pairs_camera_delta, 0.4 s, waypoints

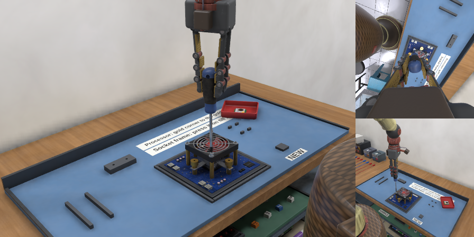R 70 -74 917, 4 90 44, -90 -16 41, 31. Camera 596, -4 -90 -43

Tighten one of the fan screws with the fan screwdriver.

position x=+1 y=+6 z=+3 rotation rx=+0.8 ry=+23.0 rz=+11.0 grip=-9
